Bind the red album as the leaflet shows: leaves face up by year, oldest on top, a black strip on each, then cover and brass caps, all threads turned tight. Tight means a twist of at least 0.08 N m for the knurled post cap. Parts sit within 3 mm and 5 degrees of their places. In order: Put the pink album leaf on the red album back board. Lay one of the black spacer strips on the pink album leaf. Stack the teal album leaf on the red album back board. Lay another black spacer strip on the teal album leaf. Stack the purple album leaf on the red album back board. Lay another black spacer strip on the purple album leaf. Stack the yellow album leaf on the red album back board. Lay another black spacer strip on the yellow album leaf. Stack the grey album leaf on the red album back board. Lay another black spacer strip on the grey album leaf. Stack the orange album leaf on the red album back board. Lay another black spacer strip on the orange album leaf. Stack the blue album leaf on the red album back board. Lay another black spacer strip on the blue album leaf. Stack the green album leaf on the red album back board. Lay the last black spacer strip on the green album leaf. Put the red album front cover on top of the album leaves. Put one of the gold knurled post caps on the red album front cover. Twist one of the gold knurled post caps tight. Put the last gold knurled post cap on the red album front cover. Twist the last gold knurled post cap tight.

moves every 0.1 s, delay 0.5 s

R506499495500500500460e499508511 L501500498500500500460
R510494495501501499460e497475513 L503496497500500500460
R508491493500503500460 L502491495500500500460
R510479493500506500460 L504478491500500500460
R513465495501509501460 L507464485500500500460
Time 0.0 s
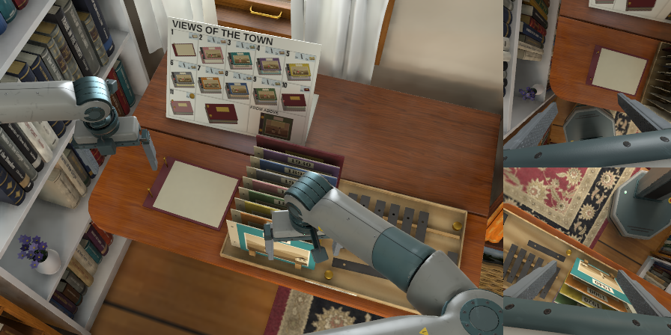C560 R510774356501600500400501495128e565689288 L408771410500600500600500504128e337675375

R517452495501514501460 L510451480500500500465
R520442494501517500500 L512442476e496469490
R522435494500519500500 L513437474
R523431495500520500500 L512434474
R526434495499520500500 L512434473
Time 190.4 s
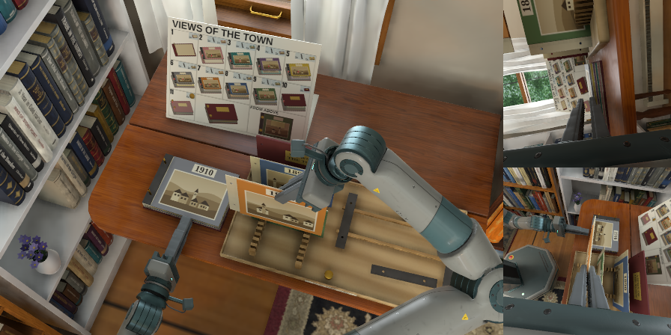C560 R498748378451586514532503595004e592737322 L440813395533507594498600494012e376846270

R511504511480507513500 L500477496
R511505511480507513500 L500465496502500500500
R511505511481507513500 L501453496
R512507511481507513500 L501443497503500499500
R512509512481507513500 L502436498503500499500
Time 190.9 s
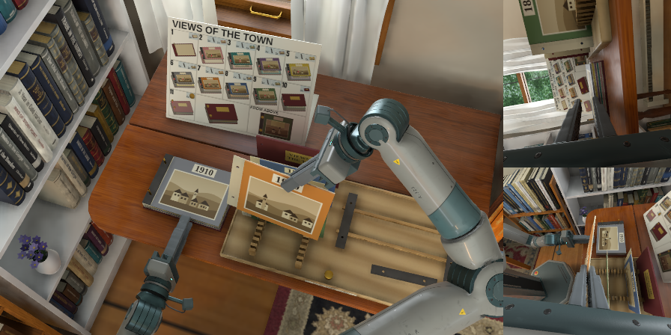C560 R502743382436577497537533587004e591737324 L440811395533506594498600494024e376846270

R512511512480507513500 L506435497503501499500
R512513512480507513500 L511437496503503499500e498481541
R512514512480507513500 L522444492502507499500e498481539
R512515512480507513500 L532452489502511500500e497480536
R512515513480507514500 L546462484502515500500e495481533
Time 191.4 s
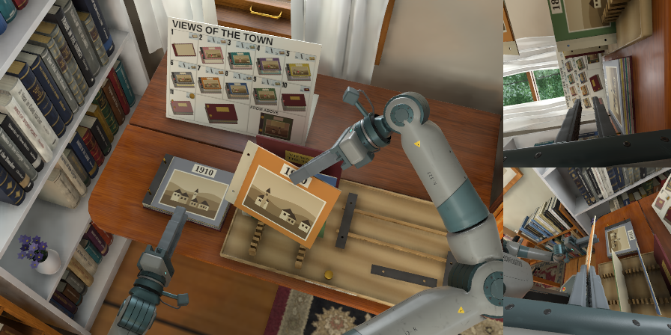C560 R506745386423562486536560571004e591739324 L440794393533504594499600496024e375843278

R512516514480507514500 L556472481501518500500e494481529
R512516514480507513500 L565480478500521500500e493482527
R513515514480507513500 L569484477500523500500e493481526
R513515514481507513500 L566488479500523500500e492481526
R513515514481507512500 L560490483500521500500
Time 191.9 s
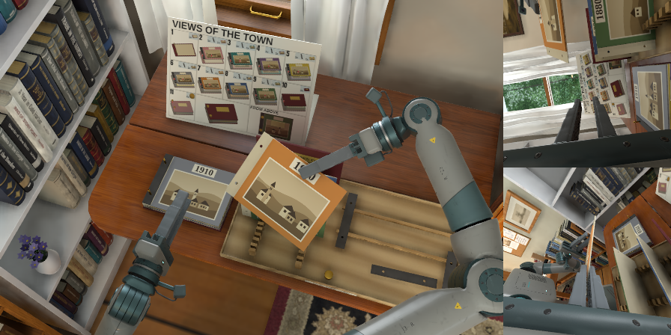C560 R510750391411540479527584547004e592741324 L447770390541500591500600500024e379836295

R511513513483506511500 L549493488500517500500
R509511510486505509500 L539495492500514500500
R507509507490503507500 L526498497500509500500
R506506505494502505500 L517499500500506500500
R504504503497501503500 L509500500
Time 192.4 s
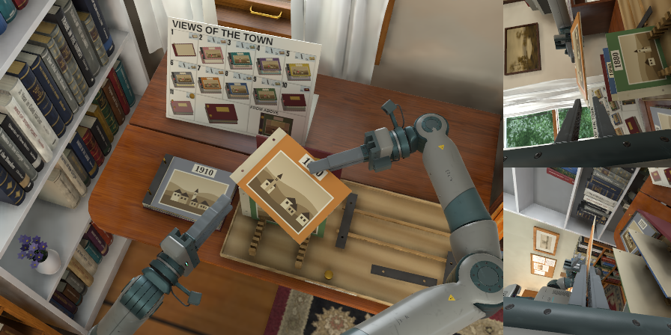C560 R515756397403515481511598518004e591744325 L473761381566500575500600501024e382827307

hold
hold
hold
L504501502
L506501504
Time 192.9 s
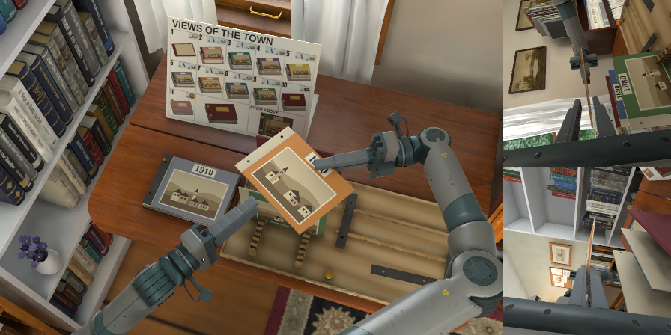C560 R518759401401501485500600501004e590747327 L486759379577500564500600500024e383821314

L512501508
L516501511
L519501514
R502501500499500501500 L519502515e505495504
L516502512e502496503
L511501509e499498502
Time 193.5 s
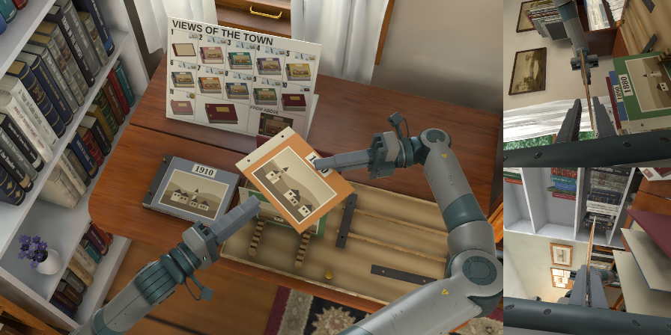C560 R518759401401500485500600501004e590747327 L487759379578500563500600500024e383821315

R501501500500500500500 L506501505
hold
hold
hold
L502501499500500500476
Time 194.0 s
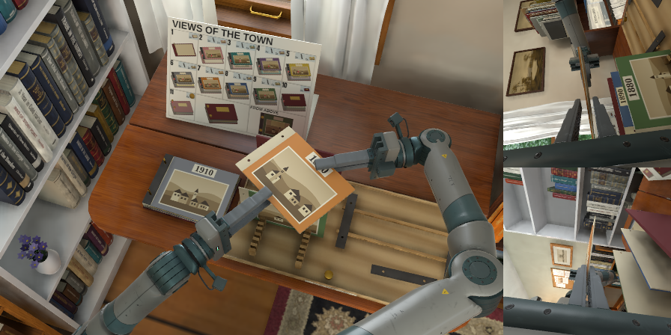C560 R518759401401500485499600500004e590747327 L494759385578500563500600500024e389818317

hold
hold
hold
hold
hold
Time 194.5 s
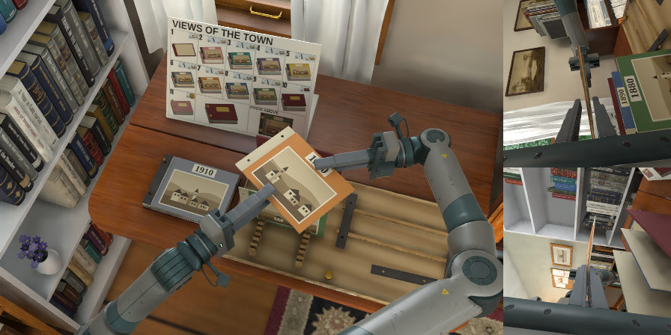C560 R518759401401500485500600500004e590747327 L495759386578500563500600500024e390818317

R502502500500500500522
L502501500
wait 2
R503502500
R506501501
R512502501 L499501500
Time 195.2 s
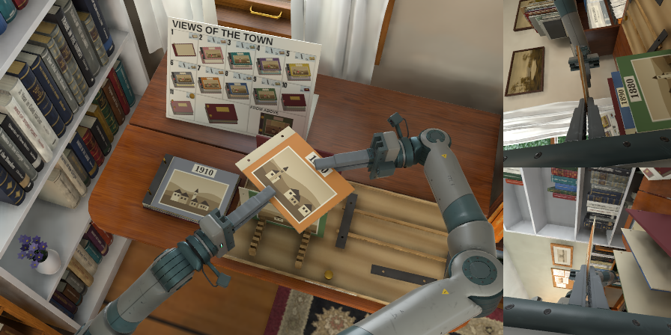C560 R518759401401500485500600500008e590747327 L495759386577500563500600500004e390818317

R519502501501499499500 L497502501500499500500
R525504498502498498500 L491502503500497500500
R530505496504497496500 L484504505500495500500
R533507490506495493500 L475505508500492500500
R534510485509493490500 L466507511500490500500
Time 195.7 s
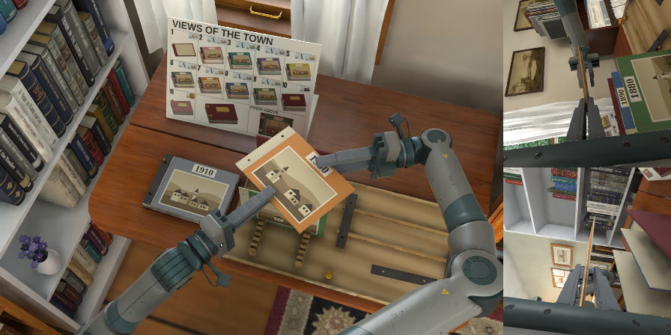C560 R520759401401500486500600500026e590747327 L495759386578500563500600500004e390818317

R532513479511491488500 L457508514501487500500
R529515474513489486500 L449509516501484500500e482519480
R528515471514488485500 L444510517501483500500e484520477
R527516470515487484500 L440510518500482500500e484519477
R527516470515487484500 L440512518500482499500e483517478
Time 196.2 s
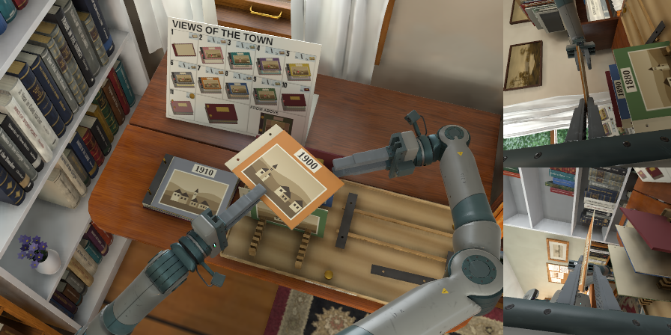C560 R530761399402506482506600505026e589747328 L489760388573500568500600500004e388819316

R527516471515487484500 L441514518500482499500e484517479
R527517471515488484500 L447518516501483500500e484517477
R528517471515488484500 L454523513501485500500e485517475
R528516471515488484500 L463531510500488500500e485518471
R529516472514488483500 L471539508500491500500e486520468
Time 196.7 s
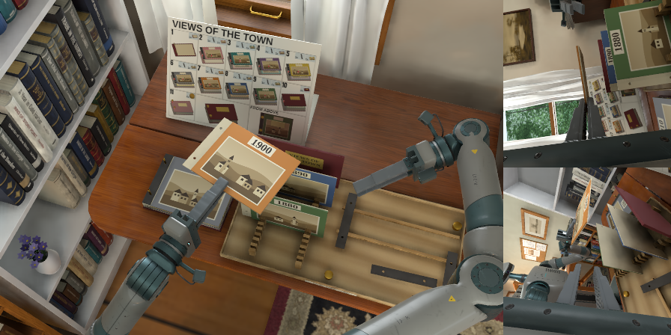C560 R541766387410531471524593527026e591744324 L466764396556500583500600500004e384826309

R529515472514488483500 L480546506500494500500
R529515473514487484500e510499472 L489552503
R528515473515487484500 L495554501500498500500
R528515474515487484500 L499553499
R528517475515488484500 L501550499
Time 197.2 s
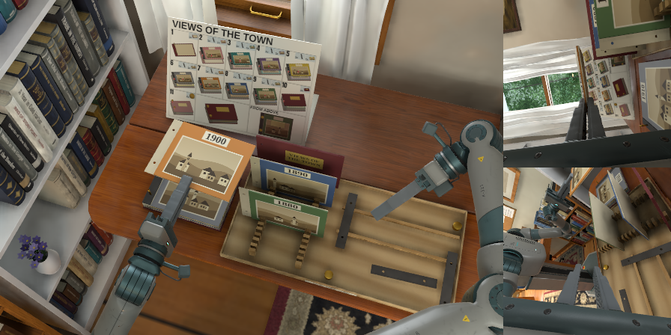C560 R552773375426559466538577551026e595741315 L445773402537500593500600500004e381833299

R526521478514488484500e506488465 L502543499
R523527482514488484500e505482464 L502535499
R519534486514488485500e503481468 L501527499
R515541491515488485500e502487472 L501518500
R512549496515489485500e502495474 L501512500
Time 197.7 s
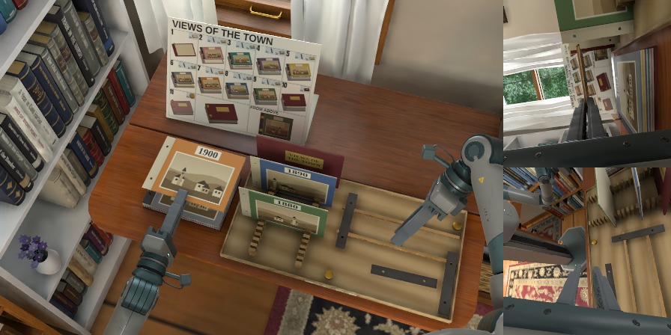C560 R563779363450581470543554572026e599740301 L441794404533499595500600501004e379841285

R509553500514489485500
R507554502513489486500 L501504500
R505549502512490488500
R504541502510492490500
R503532502508494493500
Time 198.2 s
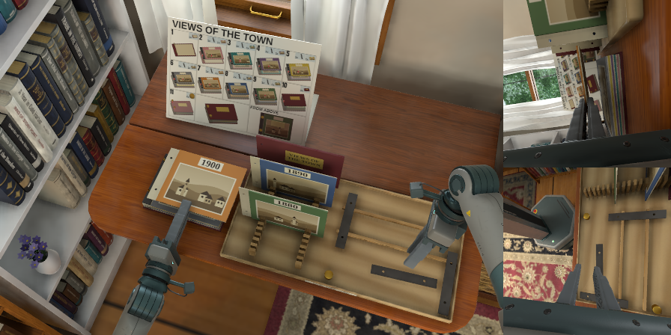C560 R571792356476595481539527588026e601734286 L441806404533499595500600500004e379844277

R503523502506496495500
R502514501
R502507500
hold
hold
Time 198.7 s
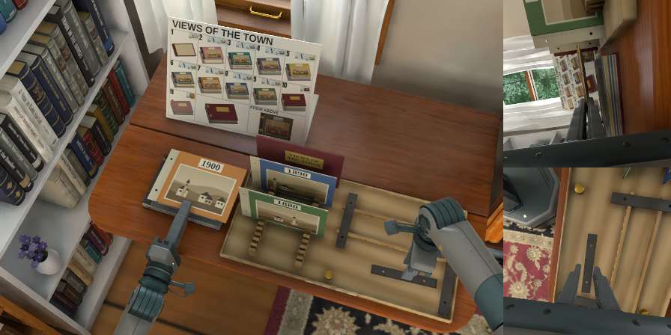C560 R573813357497600497528504596026e601733279 L441808404533500595500600500004e379844276

hold
R501504500
R501506500
R501511500
R501514500501500500500
R501516500e500505504
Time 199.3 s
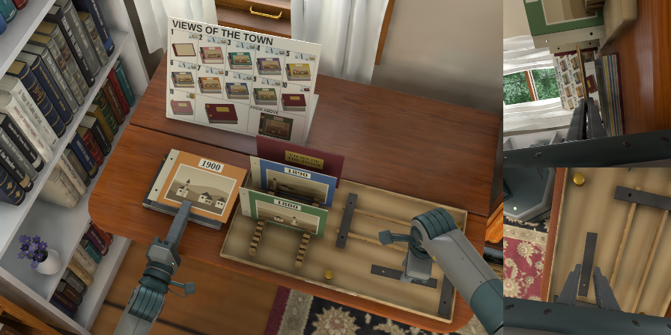C560 R574816357500600500526500596026e601733278 L441808404533500595500600500004e379844276

R501516499e500503503
R501513500e500503504
R501510500
hold
hold
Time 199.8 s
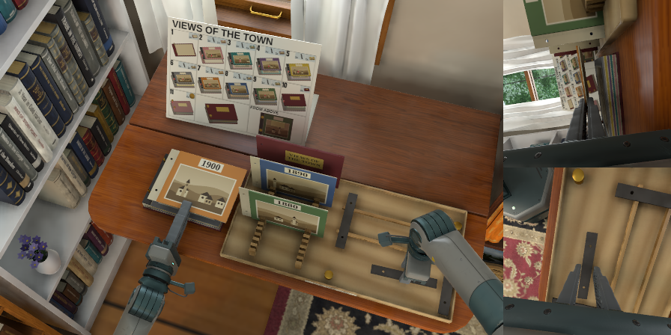C560 R574819357500600500527500596026e601733279 L441808404533500595500600500004e379844276

hold
R501502500500500500474
hold
hold
hold
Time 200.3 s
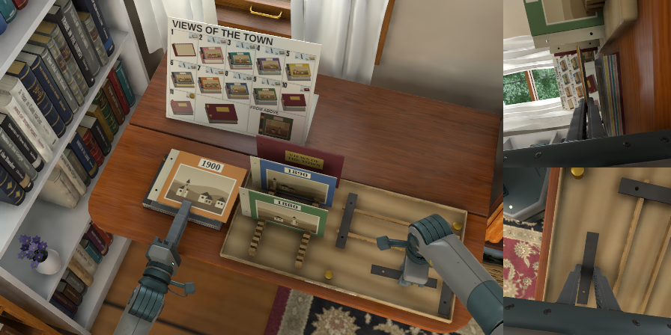C560 R574823357500600501527499596026e601734279 L441808404533500595500600500004e379844276

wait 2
R501500500
R500497500
R497491501500502501500
R493484502500504501500
R486475505500506500500
R479467508500509500500
R470458511500512500500
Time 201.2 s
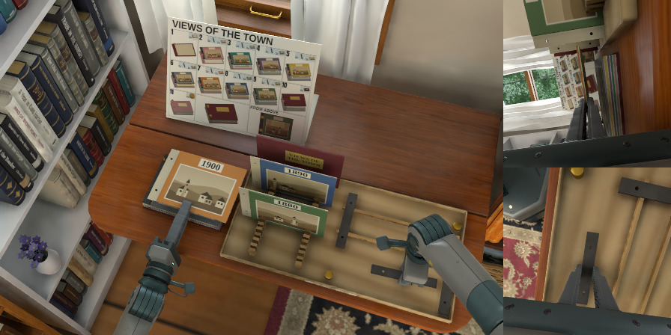C560 R574823357501600501527499596023e601734279 L441808404533500595500600500004e379844276

R464452513500515501500e498506529
R461449514499517501500e497508538
R459448514499517501500e495512547
R458448515499518500500
R457448515500518500500
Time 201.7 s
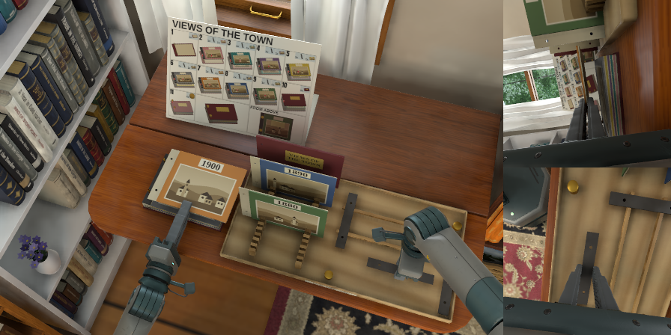C560 R568813359501600501534499594023e601733281 L441808404533500595500600500004e379844276

R455453516500518500500
R452459517500518501500
R448468519499518501500
R444477520499518501500
R440487521499518500500
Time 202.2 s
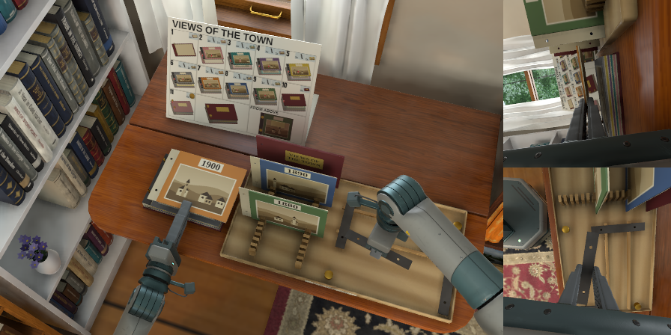C560 R553793365500600501554499584023e600736293 L441808404533500595500600500004e379844276

R436494522500517500500
R434499523500517501500e447504580
R433501524500518501500e444496574
R433502524500518501500e443483567
R433501524501518501500e441475561
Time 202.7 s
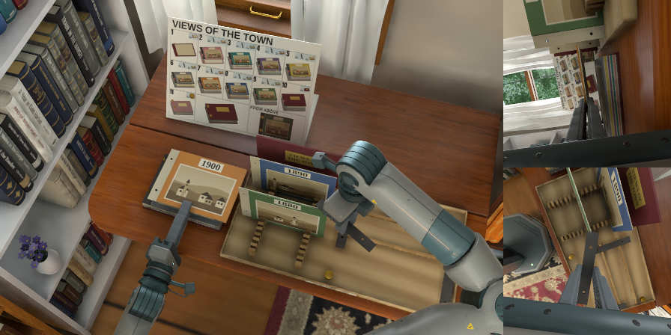C560 R529775374500600500576500565023e591740324 L441808404533500595500600500004e380844276

R433500524501518501500e440469555
R434501523501518501500e437470551
R435502523501518500500e433476549
R435505523501518501500e430483546
R436510523501518501500
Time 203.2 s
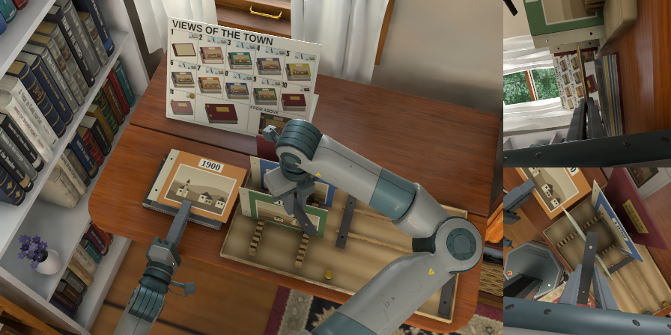C560 R504774384500600499589500545023e577740347 L441808404533500595500600500004e380844276

R438516523501518501500
R440524522501518501500
R441530521501518501500
R443536520501518501500
R444539520501517501500
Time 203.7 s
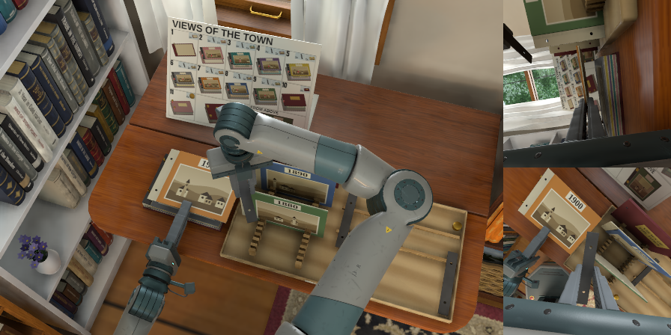C560 R473774396501600500598499518023e551730369 L441808404533500595500600500004e380844276

R446540519501517501500
R450539519501516501500
R456534516501514501500
R465529513501512501500
R475521510501509501500
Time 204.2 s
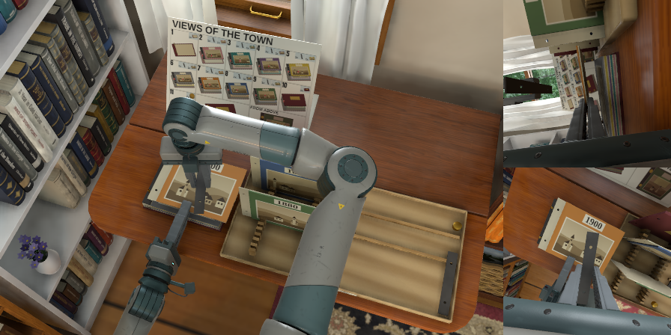C560 R450783405501600500600499494023e533732378 L441808404533500595500600500004e380844276

R484514506500506501500
R492508503
hold
hold
hold
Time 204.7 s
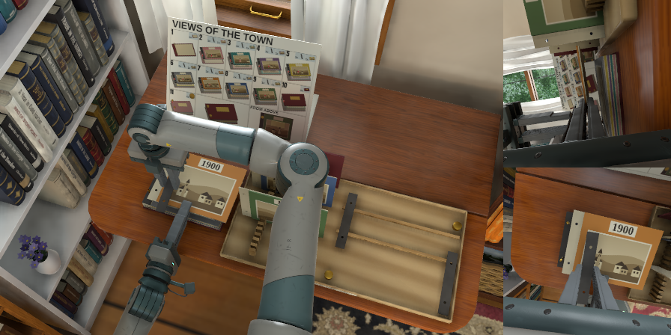C560 R429798413501600500596499472023e513739384 L441808404533500595500600500004e380844276

L499501500
L495501501
L490501503
L487501504501499500500
L488502504
L490504503
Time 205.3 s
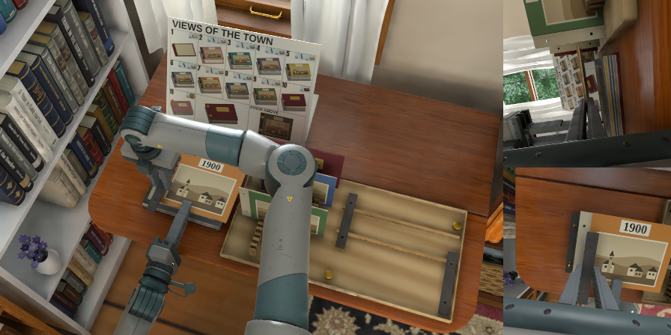C560 R424802415500600500594500467023e508741385 L441808404533500595500600500004e380844276

L495505501
L498506500
L501506500
L501507500
L501506500
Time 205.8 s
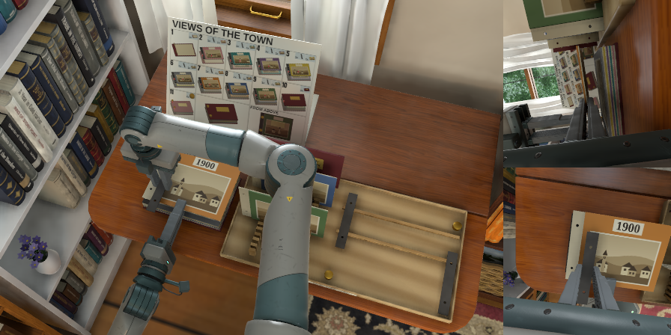C560 R424802415500600500594500467023e508741385 L437808405532499595500600501004e376844277

L501506499
hold
hold
hold
hold
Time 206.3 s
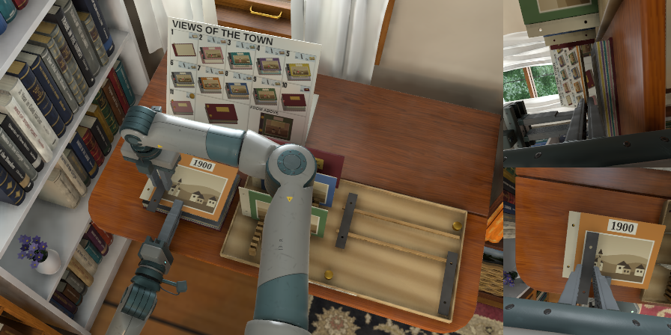C560 R424802415500600500594500467023e508741385 L435810406532499595500600501004e375844276

L501501500498500501500
L501502500496500502500
L501502500495500502500
L501503500495500502510
L502502500497500501508
hold
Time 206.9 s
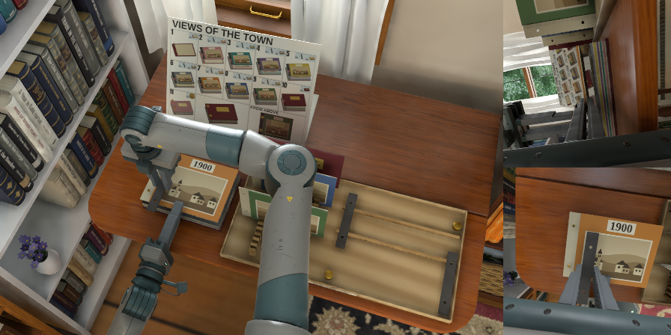C560 R424802415500600500594500467023e508741385 L435811406532499595500600501004e376844275

hold
L501501499
L502501498
L503501495
L505501491
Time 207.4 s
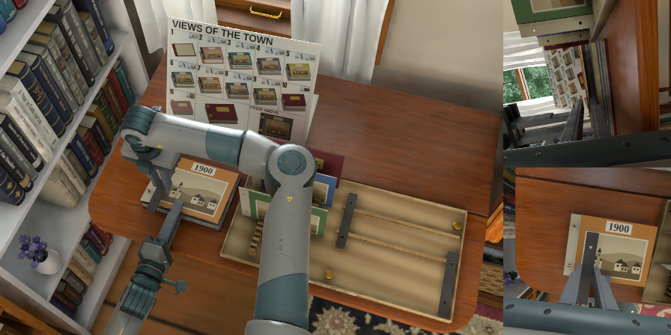C560 R424802415500600500594500467023e508741385 L435812406532506595498600495013e373843278

L507500487
L510500484
L511501482
L511501482
L510501483
L508501487
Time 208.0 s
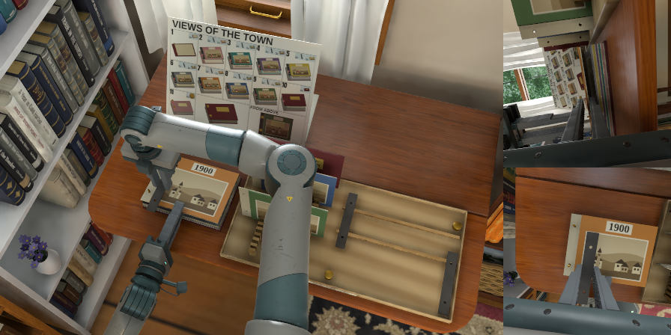C560 R424802415500600500594500467023e508741385 L436812404532506595498600494013e374844276

L506501491
hold
hold
hold
hold
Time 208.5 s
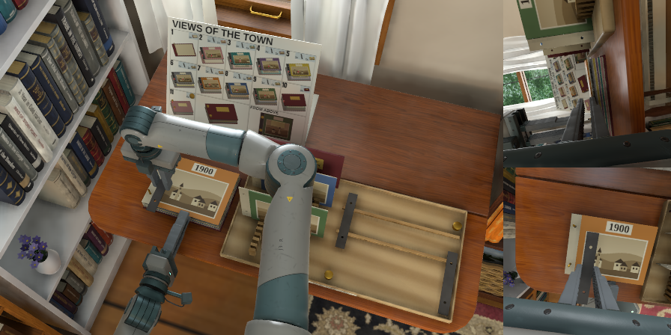C560 R424802415500600500594500467023e508741385 L439812398532506595498600494012e377846272

R500502502
R498503505
R495506511
R492509516501500500500
R490511520
R488513522
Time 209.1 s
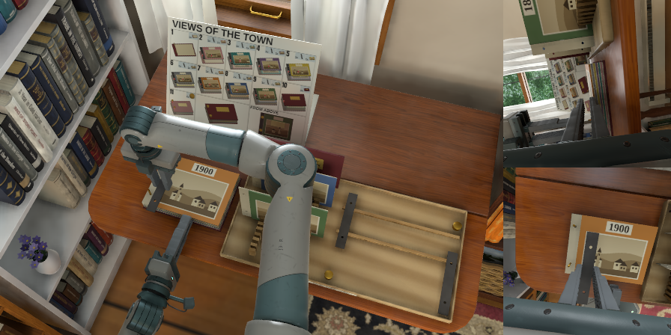C560 R424802415500600500594500467023e508741385 L441812395532506595498600495012e378846270

R488513522
R489513519501500500500
R493511514
R496510508
R500508504 L502501499
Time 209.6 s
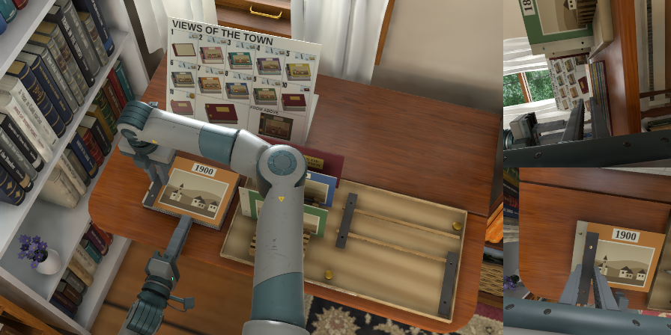C560 R421804421500600500594500467023e504742386 L440812395532506595498600494012e378846270

R501507501
R501507500
R501507500
R501506499
R501505499
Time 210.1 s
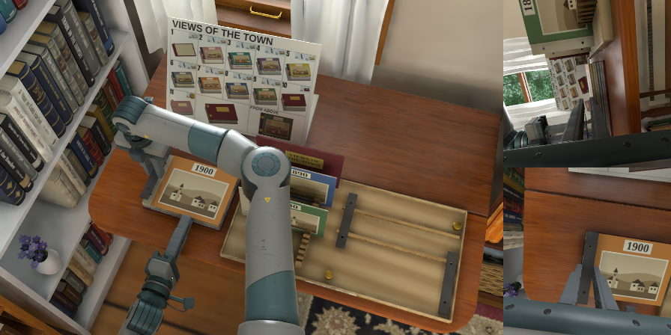C560 R417809428500600501594500466023e496744386 L440812395532506595498600495012e378846270

hold
hold
hold
hold
hold
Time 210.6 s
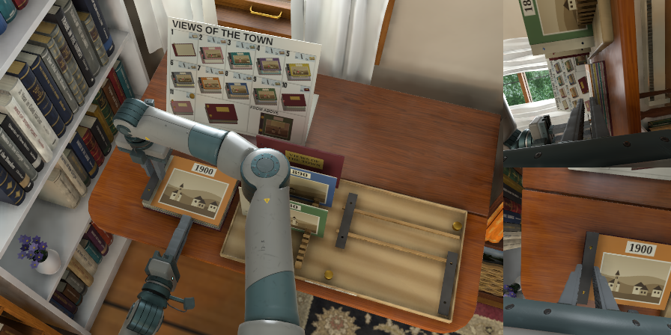C560 R417812428500600501594500466023e496746386 L441812395532506595498600495012e378846270

hold
R501499499
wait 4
R501503500
R501505500
R502507499
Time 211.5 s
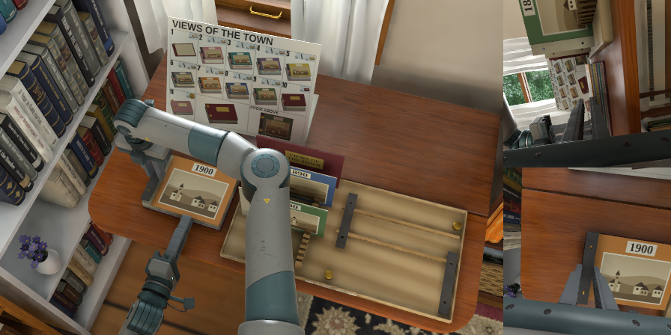C560 R417812428500600501594500466023e496746386 L441812395532506595498600495012e378846270

R502508499
R502507499
R501507499500500500510
R501504500500500500506
R501503499
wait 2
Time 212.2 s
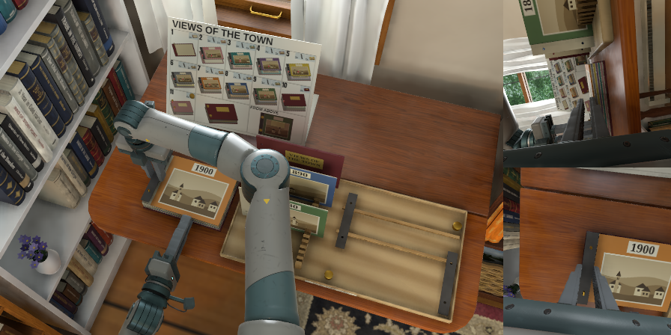C560 R417814428500600501594500466023e495747386 L441812395532506595498600495012e378846270

hold
R501498500
R502494500
R505488500501498501500
R509483500502496501500
R516476501503493501500
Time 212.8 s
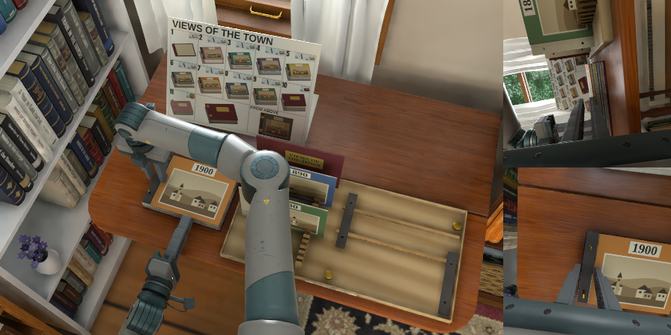C560 R417815428500600501594500466029e495748386 L441812395532506595498600495012e378846270

R523471501503489502500
R530467502504485502500
R537466503505482503500
R542465503507479504500e534479496
R545466503507478504490 Le493500497
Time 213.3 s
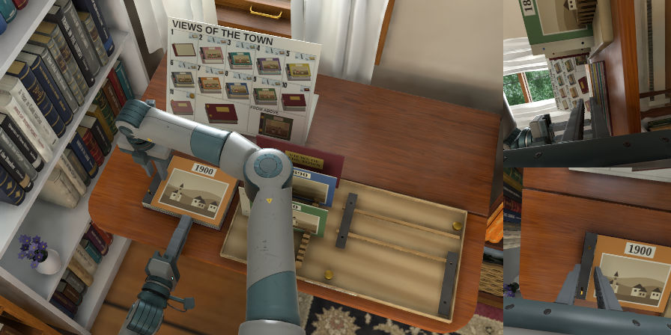C560 R419810428500600503595501470029e499745386 L441812395532506595498600495012e378846270

R546465503507477504500
R546466503507477504500
R545466503507476504500
R546467503507476504500
R547469501507477504500
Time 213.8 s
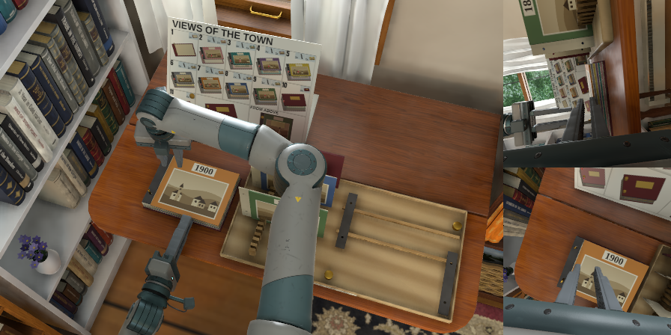C560 R432797429495599510600506493028e513739384 L441812395532506595498600495012e378846270

R548474499507477504500
R549480495507477504500
R550485493508476504500
R551491489508476504500
R553497486507477504500
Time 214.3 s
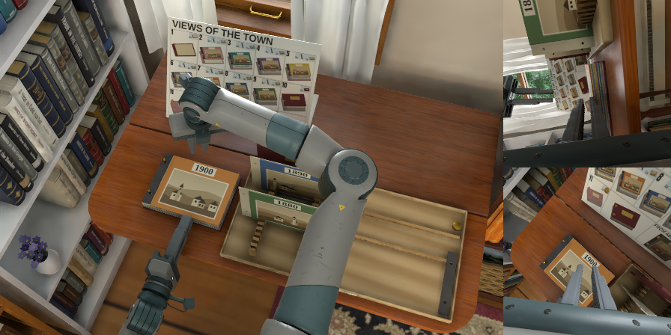C560 R451782430484597517595510528019e536734377 L441812395532506595498600495012e379846269

R554501484507477504500
R554503483507477504500
R554503482507476504500
R554503482507476504500
R552503483507477504500
